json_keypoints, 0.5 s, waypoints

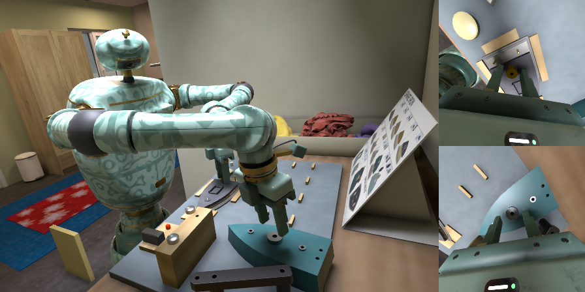R 681 -240 905, 8 15 -99, 87 -50 0, 44. L 438 8 862, 0 1 -100, 79 -61 0, 37. Base. Camera 824 -659 1226, -48 82 -31, 88 46 -13
{"right": {"points": [670.7, -258.0, 1023.3, 653.0, -224.0, 905.1, 708.5, -256.2, 904.9]}, "left": {"points": [437.5, 6.8, 981.7, 460.1, -9.8, 861.7, 415.3, 25.0, 861.8]}, "base": [0.0, 0.0, 0.000]}

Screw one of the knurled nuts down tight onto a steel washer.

{"right": {"points": [670.7, -257.8, 1023.2, 653.0, -223.9, 905.1, 708.5, -256.0, 904.9]}, "left": {"points": [439.0, 7.9, 982.0, 463.9, 20.0, 861.8, 413.1, -5.1, 862.1]}, "base": [0.0, -0.1, 0.000]}
